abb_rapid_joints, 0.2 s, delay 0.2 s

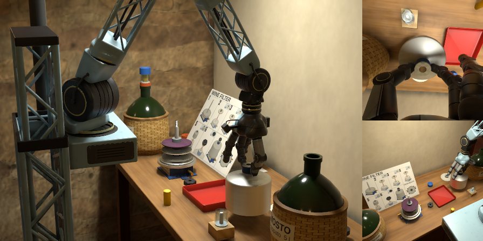R joints 52 28 36 129 -30 32 -88, 521 -173 190, 0 1 -100, -8 100 1, 34, tips 0 -30 175, 30 95 176, 0 27 178, -30 99 175. Torso joints 491. Camera -205 -1573 774, 32 91 -27, 94 -34 0
MoveAbsJ [52.1,27.8,36.3,128.6,-29.8,32.0,-87.7], vmax, fine, tool0;
g_MoveTo 33.5;
Set_thumb [0.0,-29.6,175.4];
Set_index [30.3,95.1,176.4];
Set_middle [0.0,27.2,177.7];
Set_ring [-30.3,99.0,175.1];
Set_torso [491.0];

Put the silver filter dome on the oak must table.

MoveAbsJ [49.5,32.5,32.3,128.4,-36.7,27.9,-82.7], vmax, fine, tool0;
g_MoveTo 19.1;
Set_thumb [0.0,-9.1,168.3];
Set_middle [0.0,-3.8,165.0];
Set_ring [-30.3,98.9,175.1];
